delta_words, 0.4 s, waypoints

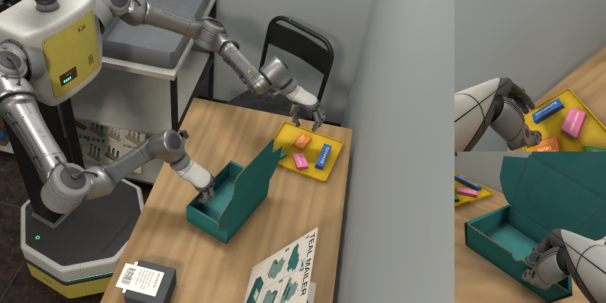R -10 1316 1087, 7 99 12, 86 0 -50, 0, tips 17 41 135, 25 56 136, 6 56 135, -12 54 132. L 339 1248 1352, 15 99 -6, -93 16 33, 43, tips 14 -21 134, 24 -80 136, 6 -80 135, -11 -81 131. Base. Camera 2137, 4 72 70, 100 -5 0

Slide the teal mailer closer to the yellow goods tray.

R down 1 near 1 tipaway 0t500515495i499492497m500497499r500497499 L left 1 near 1 tipaway 0 close 1t500500500i500500500m500500500r500500500 B539537460
